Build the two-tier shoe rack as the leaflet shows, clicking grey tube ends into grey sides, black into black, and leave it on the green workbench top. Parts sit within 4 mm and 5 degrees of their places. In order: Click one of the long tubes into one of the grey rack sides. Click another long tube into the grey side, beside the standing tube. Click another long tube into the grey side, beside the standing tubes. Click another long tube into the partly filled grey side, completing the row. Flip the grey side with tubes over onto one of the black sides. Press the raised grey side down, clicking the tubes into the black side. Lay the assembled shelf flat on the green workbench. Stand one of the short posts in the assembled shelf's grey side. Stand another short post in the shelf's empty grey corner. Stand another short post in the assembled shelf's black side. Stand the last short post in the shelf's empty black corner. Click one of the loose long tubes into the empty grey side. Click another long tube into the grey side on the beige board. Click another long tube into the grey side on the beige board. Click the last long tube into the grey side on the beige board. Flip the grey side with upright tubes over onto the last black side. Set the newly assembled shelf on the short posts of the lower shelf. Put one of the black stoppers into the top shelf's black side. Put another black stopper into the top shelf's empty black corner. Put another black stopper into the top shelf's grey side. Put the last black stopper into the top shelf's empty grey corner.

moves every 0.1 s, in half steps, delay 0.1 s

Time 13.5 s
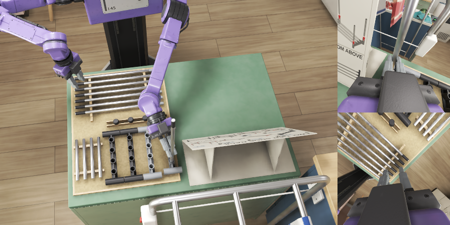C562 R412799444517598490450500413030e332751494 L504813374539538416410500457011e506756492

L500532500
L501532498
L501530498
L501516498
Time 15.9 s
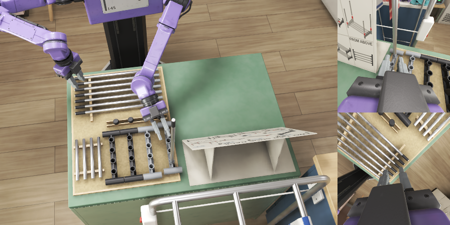C562 R412799443517598490450500413030e332751494 L496811393538552423408525470023e508737497

L482510547567532463496
L477516547569534467500e524508496
L475516548569536469500e522520491
L469520550569538471500
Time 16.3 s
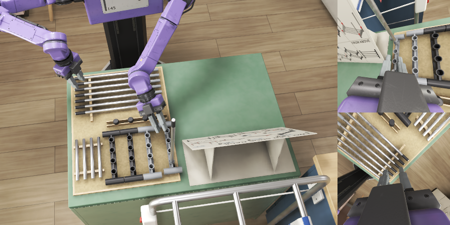C562 R412799443517598490450500413030e332751494 L492813401538571441413549503019e512737497

L468520553568542475500
L464522556569544478500
L462520559568546480500
L460520565565548480500
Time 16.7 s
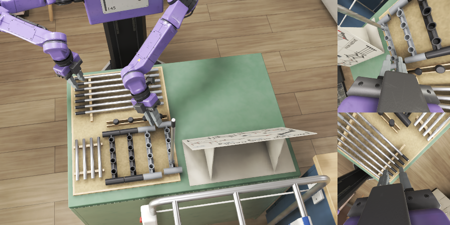C562 R412799443517598490450500413030e332752494 L486817410537585463426551545019e511742496

L458518568562550481500e482532487
L456516572562552481500
L458514577561552481500
L461512581559554480500
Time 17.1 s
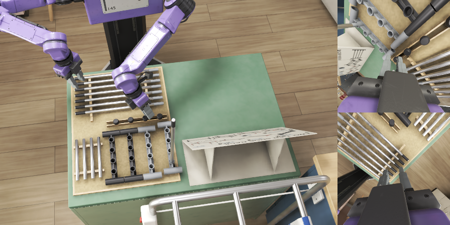C562 R412799443517598490450500413030e332751494 L479820422539591485451534580019e508746494

L462512584556552481500
L468518576551548482500
L474526563543538485500e475526497
L484532541529526492500
